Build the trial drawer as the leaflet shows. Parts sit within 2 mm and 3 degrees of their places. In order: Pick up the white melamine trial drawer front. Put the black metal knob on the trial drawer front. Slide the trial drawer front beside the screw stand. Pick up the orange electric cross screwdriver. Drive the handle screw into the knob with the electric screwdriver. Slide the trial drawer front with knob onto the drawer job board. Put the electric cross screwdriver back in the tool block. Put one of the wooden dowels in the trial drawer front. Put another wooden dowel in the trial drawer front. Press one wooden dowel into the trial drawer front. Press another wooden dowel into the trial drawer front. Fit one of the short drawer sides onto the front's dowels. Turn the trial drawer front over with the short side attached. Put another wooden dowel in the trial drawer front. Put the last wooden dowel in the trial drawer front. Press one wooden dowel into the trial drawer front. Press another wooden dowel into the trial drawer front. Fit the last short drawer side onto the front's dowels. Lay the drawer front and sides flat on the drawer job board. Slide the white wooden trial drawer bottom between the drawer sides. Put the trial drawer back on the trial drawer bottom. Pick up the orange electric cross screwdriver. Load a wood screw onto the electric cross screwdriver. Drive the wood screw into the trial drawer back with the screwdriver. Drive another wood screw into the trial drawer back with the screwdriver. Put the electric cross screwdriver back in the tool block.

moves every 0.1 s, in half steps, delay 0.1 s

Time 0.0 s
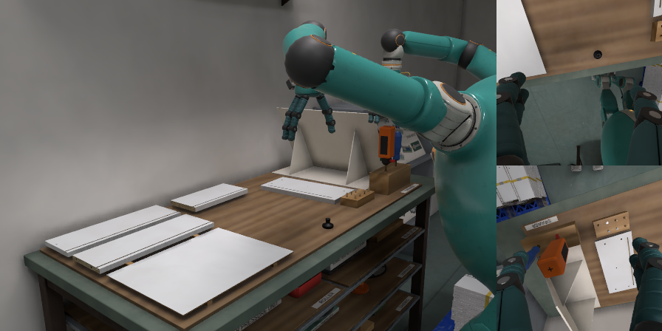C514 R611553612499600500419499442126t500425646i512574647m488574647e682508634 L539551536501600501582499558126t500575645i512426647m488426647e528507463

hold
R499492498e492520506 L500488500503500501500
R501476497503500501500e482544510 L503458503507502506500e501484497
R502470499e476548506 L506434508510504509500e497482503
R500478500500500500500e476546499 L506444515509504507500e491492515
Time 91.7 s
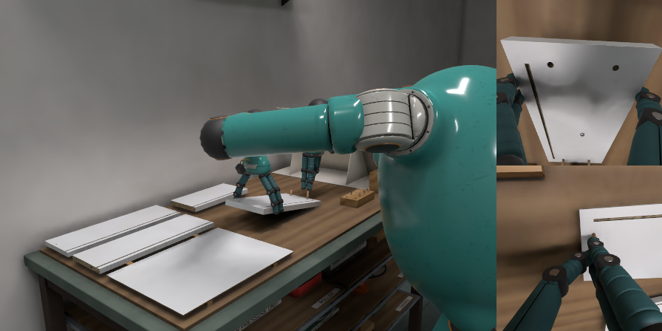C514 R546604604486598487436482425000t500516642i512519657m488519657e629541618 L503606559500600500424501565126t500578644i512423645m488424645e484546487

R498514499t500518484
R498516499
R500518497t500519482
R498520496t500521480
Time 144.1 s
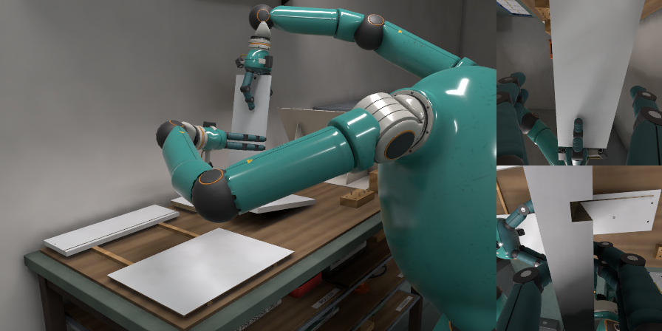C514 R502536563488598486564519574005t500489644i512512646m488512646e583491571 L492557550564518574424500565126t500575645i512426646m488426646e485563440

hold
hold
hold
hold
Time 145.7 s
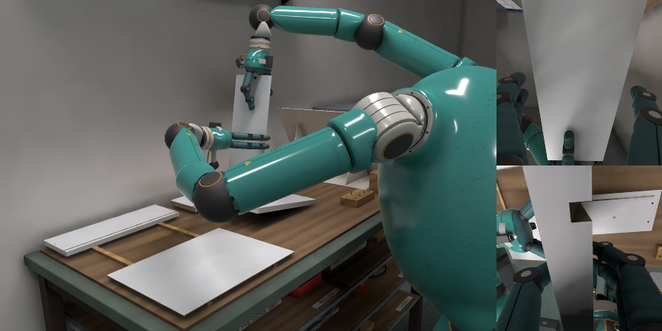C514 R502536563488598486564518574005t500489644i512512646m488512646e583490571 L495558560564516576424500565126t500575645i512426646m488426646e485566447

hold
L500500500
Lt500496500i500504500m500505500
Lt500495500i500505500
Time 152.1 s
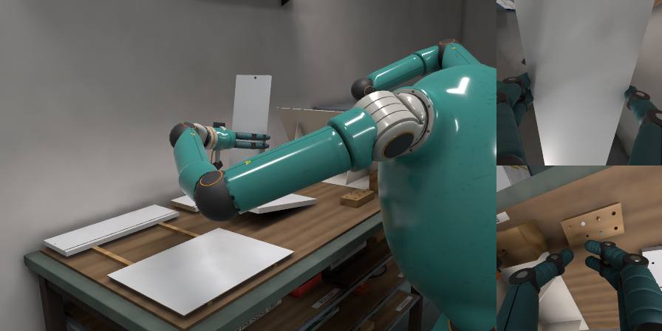C514 R588589605502600507418506443014t500484645i512515647m488515647e656507615 L497559562563516576423499564110t500564646i512437647m488437647e485566449

hold
R502502501500498500500
R515536514492476502500
R529572528485454502500
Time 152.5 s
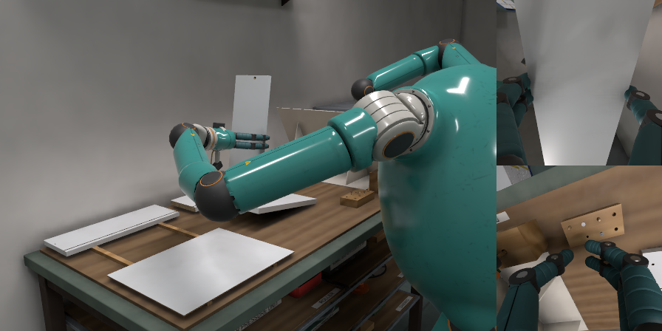C514 R588590605502600507419506442014t500484645i512515647m488515647e656507615 L497559562563516576423500564110t500564646i512437647m488437647e485566449

R526558526489462502500
hold
R500500500
hold
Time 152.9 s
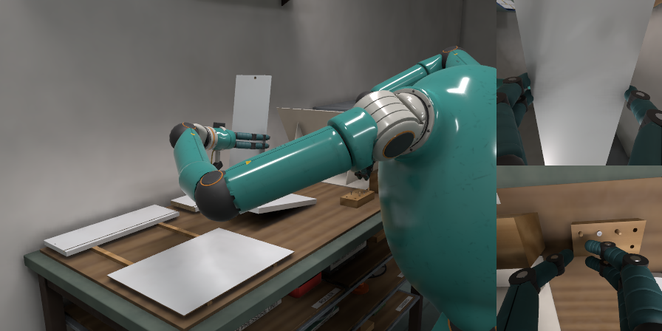C514 R592600609500600500435500424014t500484645i512515647m488515647e661513616 L497559562563516576423500564110t500564646i512437647m488437647e485566449

hold
hold
R500498500
R498494499
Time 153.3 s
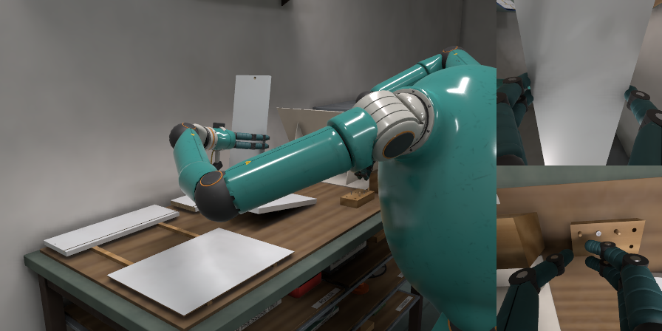C514 R592600609500600500435500424014t500484645i512515647m488515647e661512616 L497559562563516576423500564110t500564646i512437647m488437647e485566449

hold
hold
hold
hold
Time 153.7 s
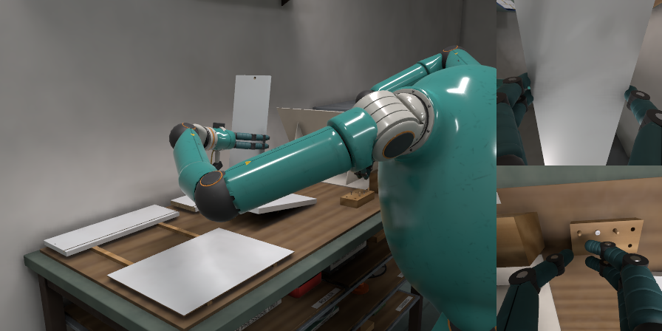C514 R592599609500600500435500424014t500484645i512515647m488515647e661512616 L497559562563516576423500564110t500564646i512437647m488437647e485566449

E500501
E502515
E504539
E507560
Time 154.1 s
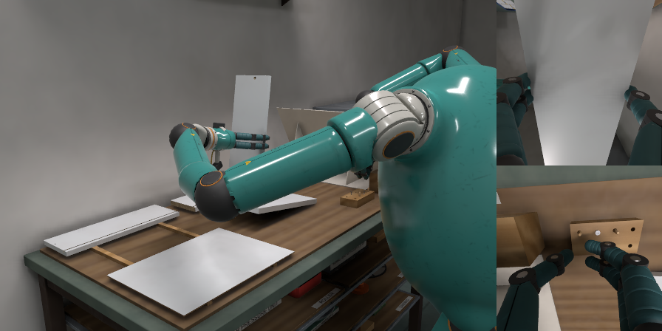C514 R592599609500600500434500424014t500484645i512515647m488515647e661512616 L497559562564516576423500564110t500564646i512437647m488437647e485566449

E507562
E505544
hold
hold
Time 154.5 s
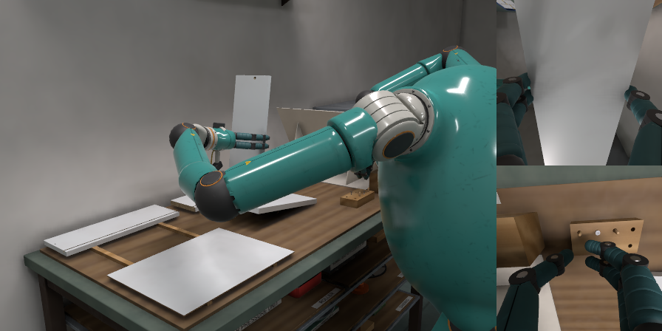C514 R592599609500600500434500424014t500484645i512515647m488515647e661512616 L497559562564516576423500564110t500564646i512437647m488437647e485566449

hold
hold
hold
hold
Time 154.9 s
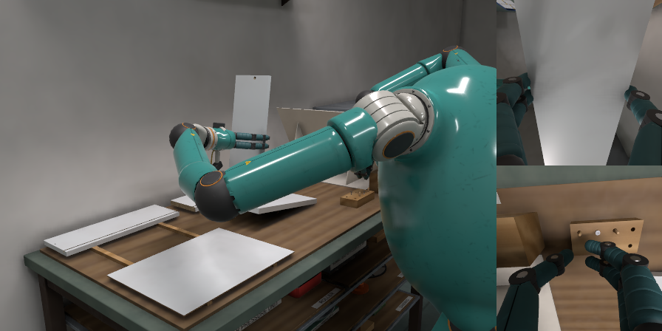C514 R592599609500600500434500424014t500484645i512515647m488515647e661512616 L497559562564516576423500564110t500564646i512437647m488437647e485566449

hold
R505534496
R510564492
R509556494
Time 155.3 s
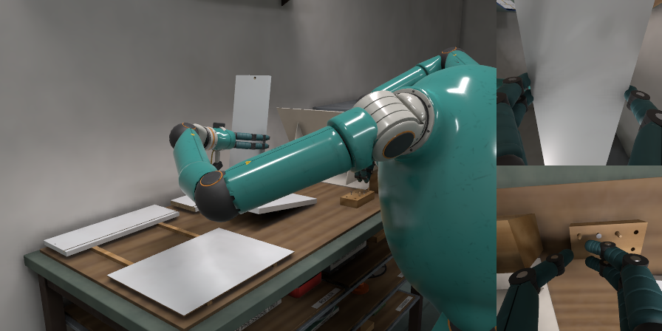C514 R592604608500600500434500424014t500484645i512515647m488515647e660513616 L497559562564516576423500564110t500564646i512437647m488437647e485566449

R504532498
R500514500
R500504500
hold
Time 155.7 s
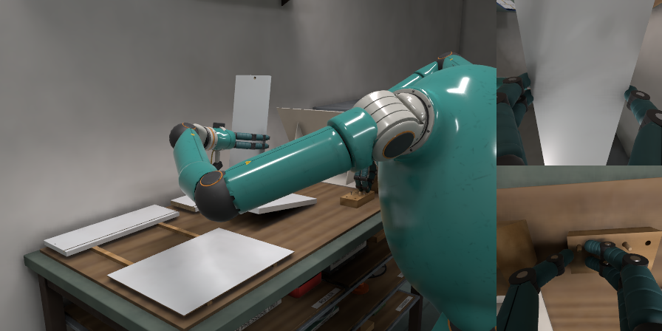C514 R593610608500600500434500424013t500484645i512515647m488514646e659517617 L497559562564516576423500564110t500564646i512437647m488437647e485566449

hold
R502504501m500501500
Ri500501500
hold
R502504504
Rm500502501
Ri500501501
R502504501i500501501
R503504502
R503506502
hold
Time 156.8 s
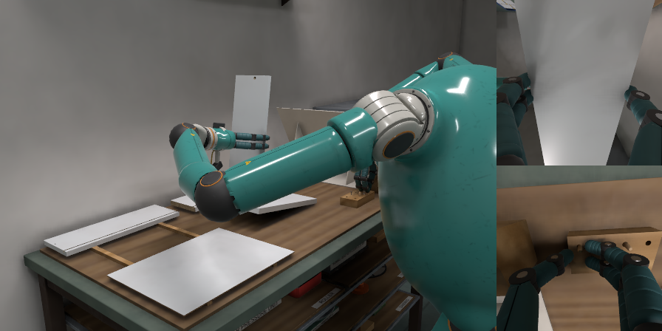C514 R593610608499600500435500424014t500484645i512515646m488515646e659517617 L497559562564516576423500564110t500564646i512437647m488437647e485566449

hold
Rt500505500i500496500m500496500
hold
Rt500505500i500496500m500496500
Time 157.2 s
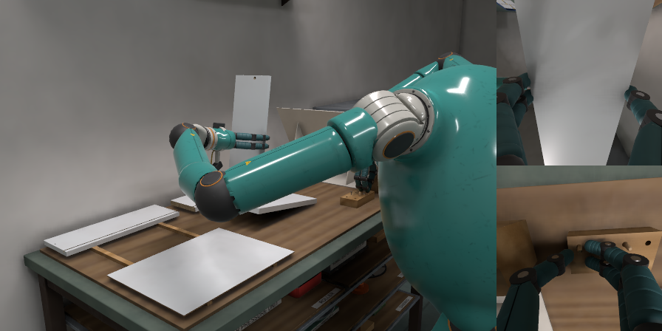C514 R593610608499600500435500424011t500486645i512514646m488514646e659517617 L497559562563516576423500564110t500564646i512437647m488437647e485566449

Rt500501500i500495500m500496500
Rt500500499m500496500
Ri500496500m500496500
Ri500496500m500496500
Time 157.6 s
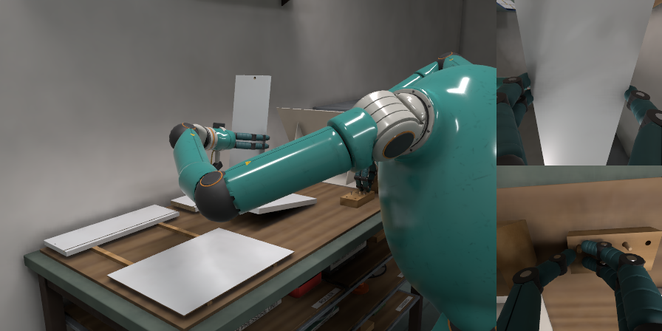C514 R593610608499600500435500424006t500487646i512510646m488510646e659517617 L497559562564516576423500564110t500564646i512437647m488437647e485566449

Ri500496501m500496501
Ri500496501m500496501
Ri500501500m500501500
Rt500504499i500499499m500500499
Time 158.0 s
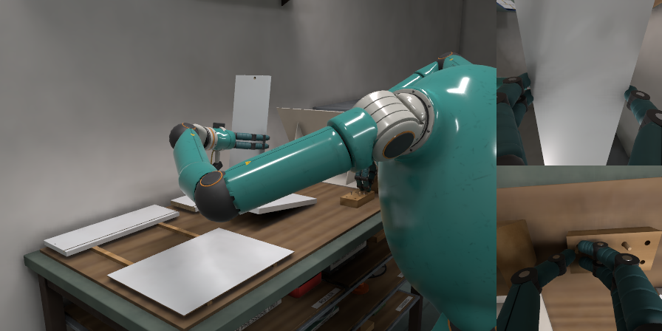C514 R593610608499600500435500424002t500486645i512506647m488506647e659517617 L497559562563516576423500564110t500564646i512437647m488437647e485566449

Rt500505498i500498498m500499498
Rm500498499
hold
R503500502e498490499
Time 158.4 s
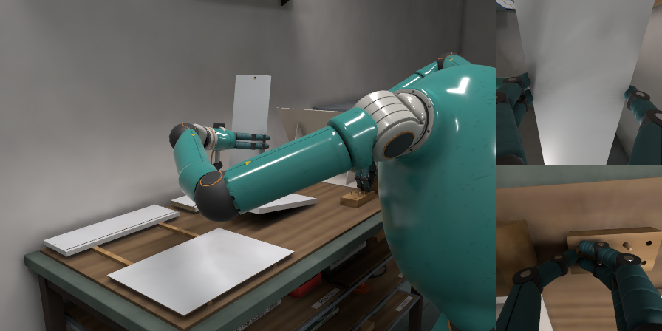C514 R593611608500600500434500424000t500490644i512507645m488505645e659517617 L497559562564516576423500564110t500564646i512437647m488437647e485566449

R503492502e499488497
R502490501
R500492500t500501500 Lt500461500i500535501
hold
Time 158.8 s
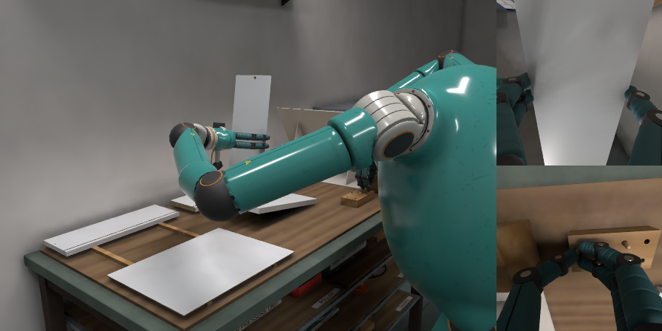C514 R594609608500600500434500424000t500490644i512507646m488505645e659516617 L497559562564516576424500564110t500564646i512437647m488437647e485566449

hold
hold
hold
R500490500
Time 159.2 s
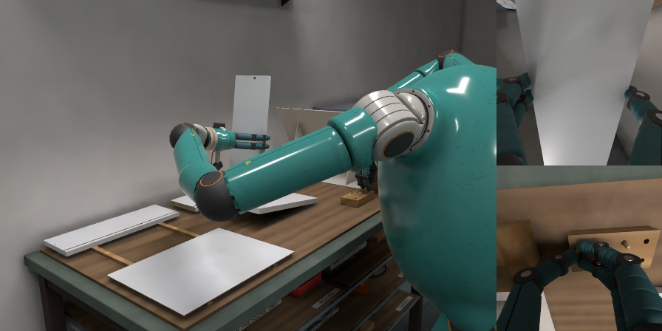C514 R593609608500600500434500424000t500490644i512507646m488505645e659516617 L497559562564516576424500564110t500565646i512437647m488437647e485566449

R498476499t500502499
R493456500
R483444500
R452458503496500502500
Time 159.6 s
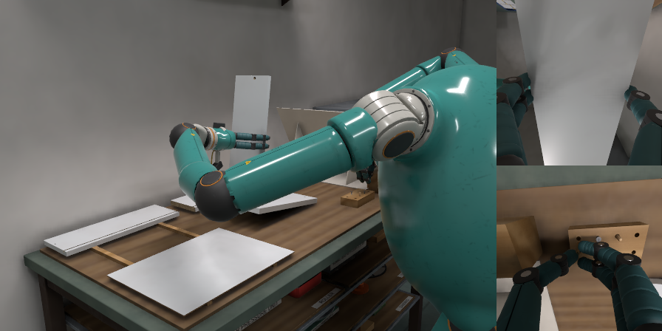C514 R592602609500600500434500424000t500490644i512507646m488505645e660514616 L497559562564516576423500564110t500565646i512437647m488437647e485566449

R419484508495500504500i500497499
R402500508495500504500
R401502507494500505500e416510506
R403500507494500505500e420508501
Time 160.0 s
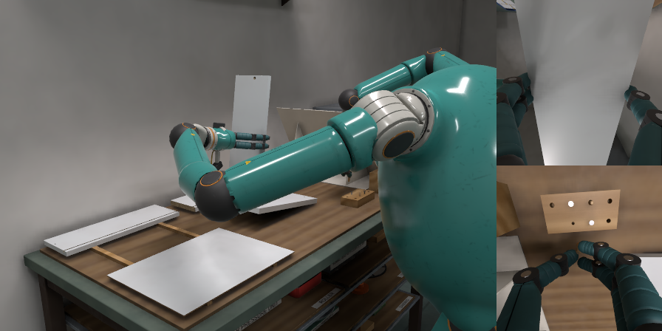C514 R575598610497600496435496425000t500490644i512507646m488505645e649513617 L497559562563516576423500564110t500565646i512437647m488437647e485566449

R405500508495500507500
R404502510495500507500
R402500508494500505500
R403500507495500504500
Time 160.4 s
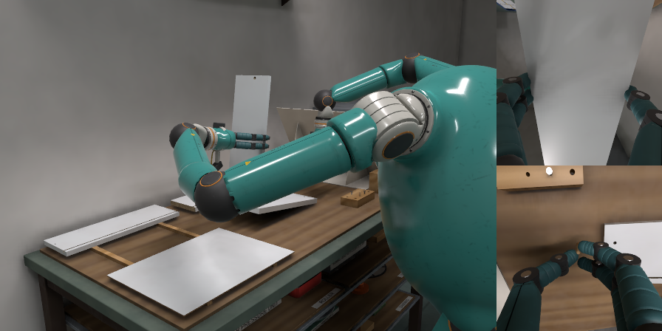C514 R553598611493599492435489425000t500490644i512507646m488505645e631517617 L497559562564516576423500564110t500565646i512437647m488437647e485566449

R406502506497500505500
R412510505495500507500e425526475
R425520504497500505500
R453530502
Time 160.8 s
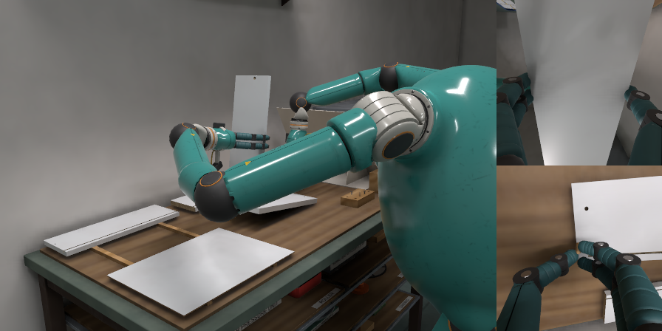C514 R533600612490599487435484425000t500490644i512507646m488505645e613523612 L497559562564516576423500564110t500565646i512437647m488437647e485566449

R481538496501500503500
R497526498
hold
hold
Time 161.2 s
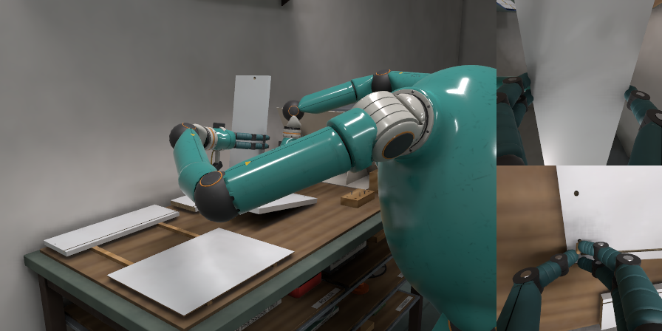C514 R529606612489599487436483425000t500490644i512507646m488505645e607529610 L497559562564516576423500564110t500565646i512437647m488437647e485566449

hold
R499504497
R499508494497500501500
R499510494
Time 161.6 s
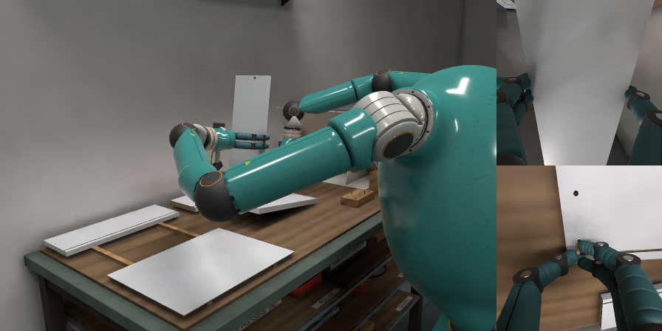C514 R528606612489599487436483425000t500490644i512507646m488505645e607529610 L497559562564516576423500564110t500565646i512437647m488437647e485566449

R499510497
R498508499
R498508499
hold
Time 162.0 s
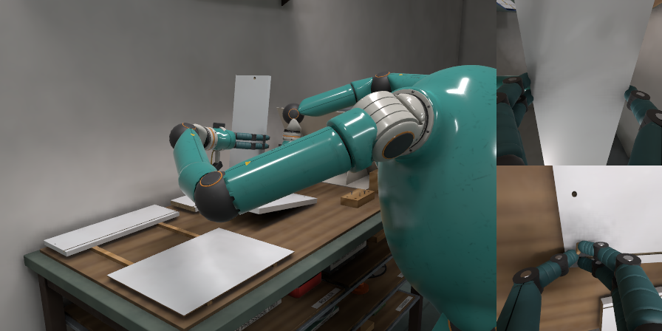C514 R528608611489598486436482426000t500490644i512507646m488505645e606530610 L497559562564516576423500564110t500565646i512437647m488437647e485566449

Rt500501500
Ri500499500
Rt500499500i500501500m500501500
Rt500498500i500503500m500503500
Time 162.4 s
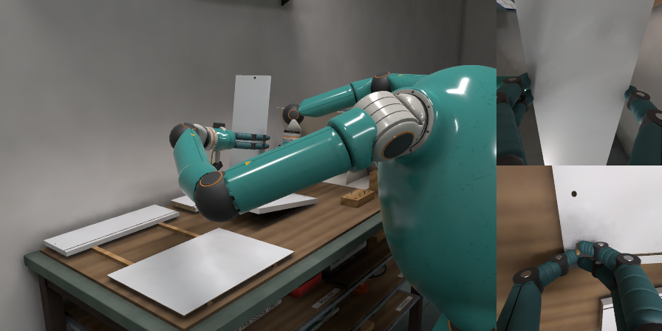C514 R528608611489598486436482426000t500490644i512507646m488505645e606531610 L497559562564516576423500564110t500565646i512437647m488437647e485566449

Rt500496500i500504500m500504500
Ri500504500m500504500
hold
Rt500499501i500504501m500505501
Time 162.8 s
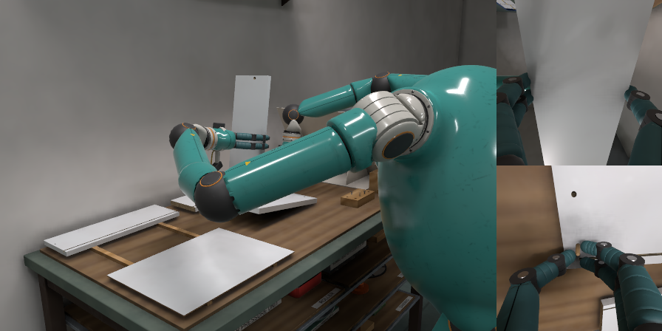C514 R528609611489598486436482426006t500487644i512510646m488508645e606531610 L497559562564516576423500564110t500565646i512437647m488437647e485566449

R500496500t500499501m500505501
R502482501t500498501i500503501m500505501
R504468505
R505462506m500502501
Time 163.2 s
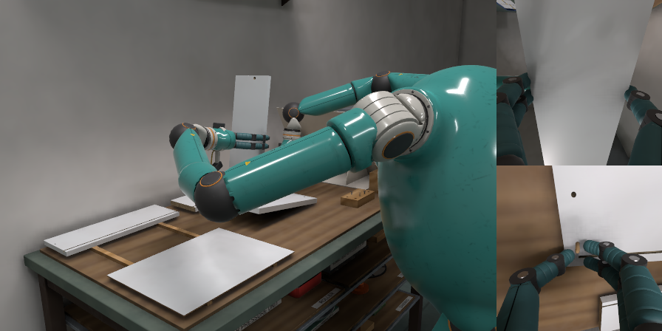C514 R528606611489598486436482426011t500485645i512514647m488513646e607530610 L497559562564516576423500564110t500565646i512437647m488437647e485566449

R505464503i500501500e504474501
R503476502
hold
hold
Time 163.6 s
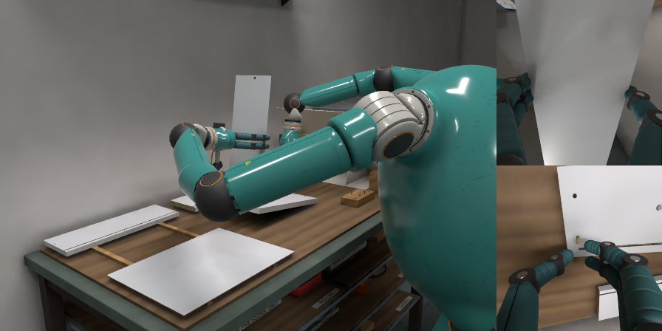C514 R529600612489598486436482426013t500484645i512514647m488515647e608525610 L497559562564516576423500564110t500565646i512437647m488437647e485566449

hold
hold
hold
hold
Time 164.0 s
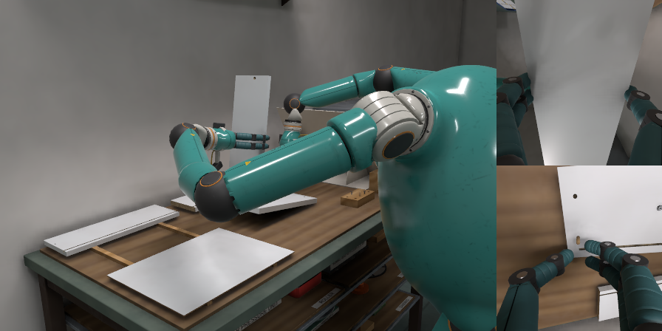C514 R529600612489598486436482426013t500484645i512515647m488515647e608525610 L497559562564516576423500564110t500565646i512437647m488437647e485566449

hold
R537492489502500497500
R573484477506500495500
R593488474508500496500
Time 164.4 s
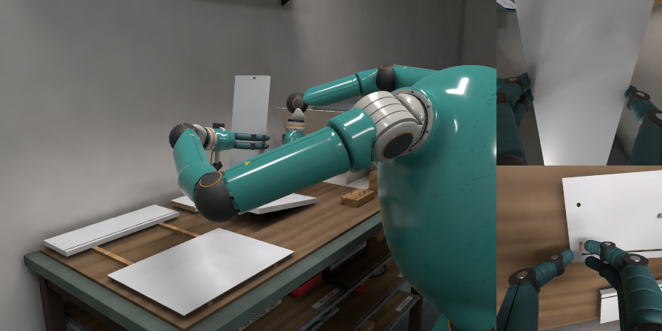C514 R534599611491599488435484425013t500484645i512515647m488515647e610524611 L497559562564516576423500564110t500565646i512437647m488437647e485566449

R600500471506500495500e576466520
R602504470507500493500e575468515
R601502469507500493500e571472510
R601502469505500493500e569476506
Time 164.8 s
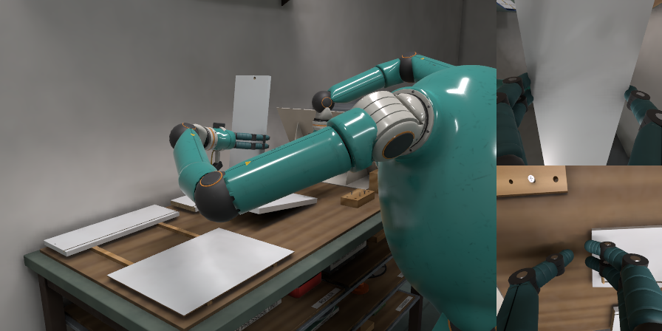C514 R556598605494600494435492425013t500484645i512515647m488515647e628516616 L497559562564516576423500564110t500565646i512437647m488437647e485566449

R602502468505500493500
R602502468507500493500
R595504470507500493500
R557502483
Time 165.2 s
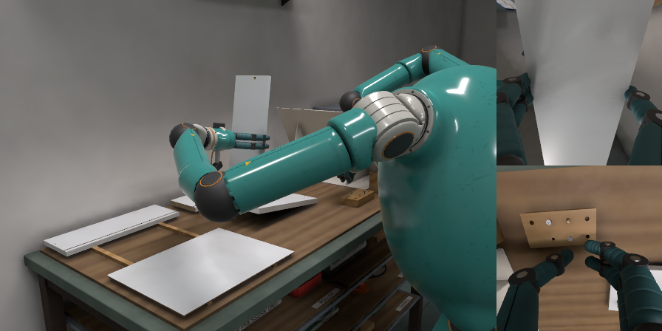C514 R579599598498600499434498425013t500484645i512515647m488515647e644512617 L497559562564516576423500564110t500565646i512437647m488437647e485566449

R518500495
hold
hold
R500500500
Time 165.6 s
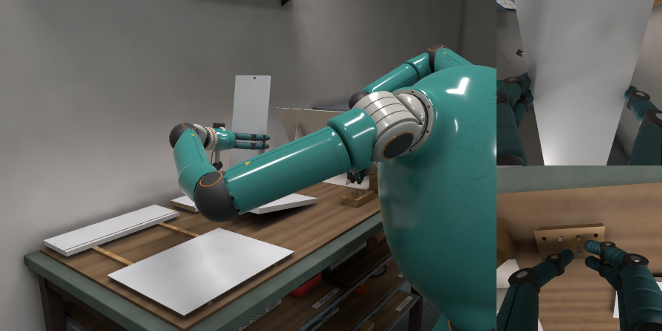C514 R583599596500600500434500424013t500484645i512515647m488515647e649511617 L497559562564516576423500564110t500565646i512437647m488437647e485566449

hold
hold
hold
R502534501
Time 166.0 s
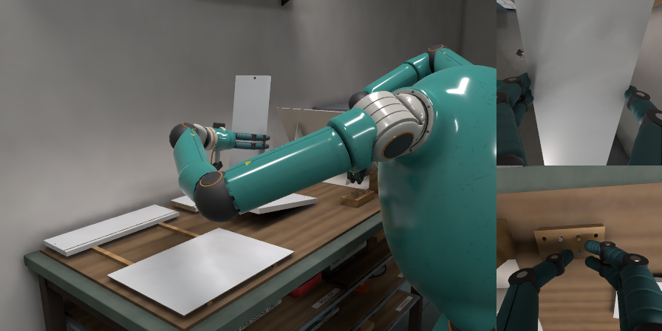C514 R583599596500600500434500424013t500484645i512515647m488515647e649511617 L497559562564516576423500564110t500565646i512437647m488437647e485566449

R505564503
R503556502
R502530501e487508501
R500514500e493500500
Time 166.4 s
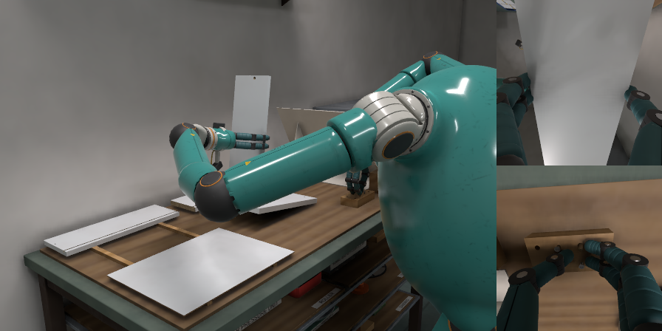C514 R584610597500600500434500424013t500484645i512515647m488515647e647516618 L497559562564516576423500564110t500565646i512437647m488437647e485566449

hold
Rm500501500
Ri500501500
Rt500503500i500496500m500497500
Rt500504500m500496500
hold
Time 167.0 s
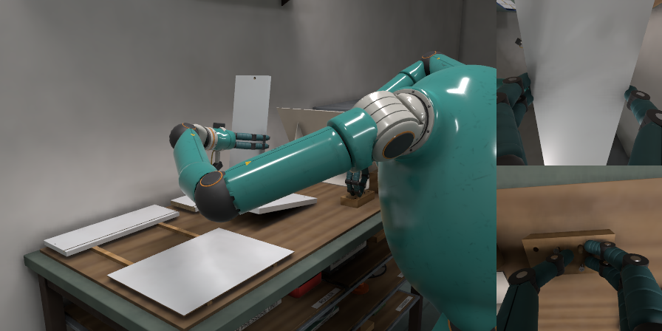C514 R584610597500600500434500424013t500484645i512514646m488514646e646516618 L497559562564516576423500564110t500565646i512437647m488437647e485566449

Rt500504500i500495500m500496500
Rt500504500m500496500 Li500536501
Rt500504500i500496500m500496500
Rt500504500i500495500m500496500
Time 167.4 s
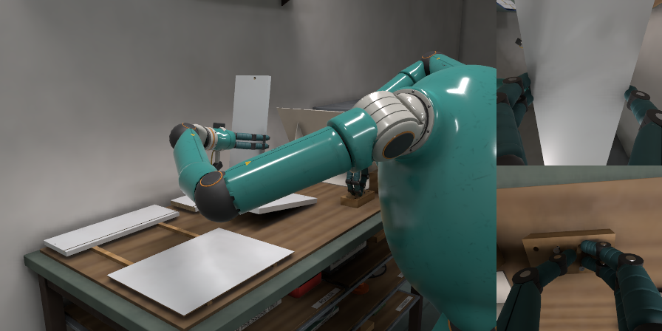C514 R584610597500600500434500424004t500488645i512509646m488510646e646516618 L497559562564516576423500564110t500565646i512437647m488437647e485566449

Rt500504500i500498500m500496500
Rt500501500i500499500m500500499
Rt500503498i500497498m500499499
Rt500504498i500496498m500498499
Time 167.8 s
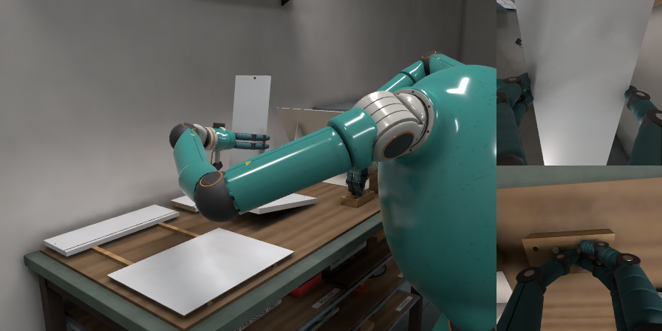C514 R584610597500600500434500424000t500491646i512508647m488506646e646516618 L497559562564516576423500564110t500565646i512437647m488437647e485566449

Rt500505498i500495498
hold
R502494501
R502488501
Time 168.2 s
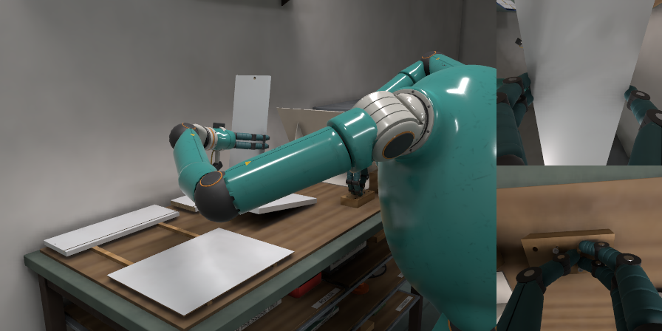C514 R584610597500600500434500424000t500492645i512508646m488504645e646516618 L497559562564516576423500564110t500565646i512437647m488437647e485566449

R500490500
hold
hold
hold
